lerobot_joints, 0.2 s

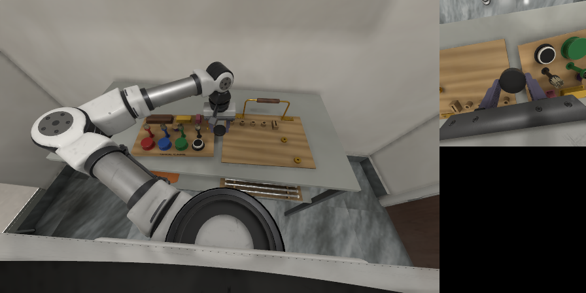R joints -67 99 85 124 79 89 120, 637 32 135, 0 0 -100, -6 100 0, 51. Torso joints 575. Base. Head 4 56. Camera 241 5 595, 56 4 -83, 7 -100 0
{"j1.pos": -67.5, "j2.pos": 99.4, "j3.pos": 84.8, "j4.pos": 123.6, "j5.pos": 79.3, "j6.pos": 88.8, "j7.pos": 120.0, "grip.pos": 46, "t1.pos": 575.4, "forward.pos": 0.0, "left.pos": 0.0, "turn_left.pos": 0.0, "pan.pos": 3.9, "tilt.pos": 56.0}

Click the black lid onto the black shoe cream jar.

{"j1.pos": -75.5, "j2.pos": 99.2, "j3.pos": 83.1, "j4.pos": 123.9, "j5.pos": 78.5, "j6.pos": 90.4, "j7.pos": 127.4, "grip.pos": 38, "t1.pos": 575.3, "forward.pos": -0.1, "left.pos": 0.0, "turn_left.pos": 0.0, "pan.pos": 3.9, "tilt.pos": 56.0}
